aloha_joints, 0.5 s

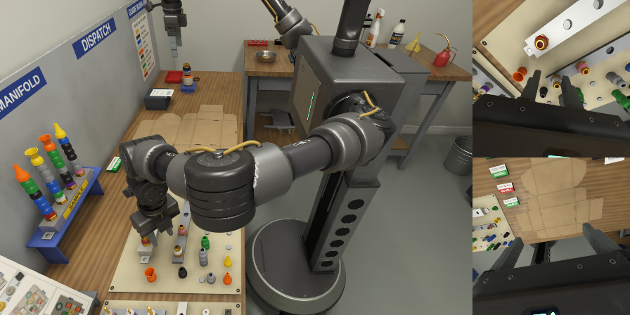R joints 141 20 -136 80 -78 50 136, 556 -287 395, 0 0 -100, 0 -100 0, 110. L joints 101 37 -114 93 -72 8 -83, 556 317 87, 1 0 -100, -74 -68 -1, 39. Torso joints 755. Base. Camera 379 734 726, -4 -76 -65, -100 4 2
[1.761, 0.649, -1.998, 1.615, -1.252, 0.131, -1.443, 0.35, 2.467, 0.349, -2.373, 1.405, -1.354, 0.876, 2.374, 1.00, 0.755, 0.000, 0.000, 0.000]

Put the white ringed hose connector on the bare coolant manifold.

[1.750, 0.735, -1.999, 1.773, -1.242, 0.066, -0.601, 0.35, 2.466, 0.348, -2.373, 1.404, -1.354, 0.876, 2.374, 1.00, 0.755, 0.000, 0.000, 0.000]
